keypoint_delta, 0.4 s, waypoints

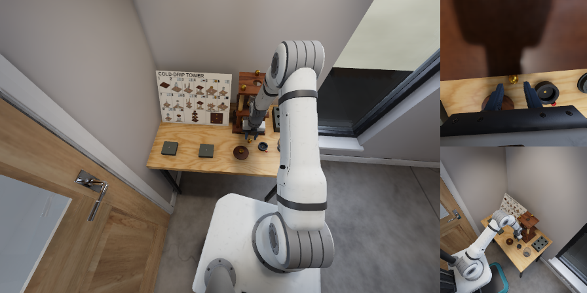R 173 791 540, 0 100 -1, 100 0 -8, 39. Camera 844, 0 86 52, 100 0 0

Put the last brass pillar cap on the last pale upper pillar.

R500533502500499503500499503
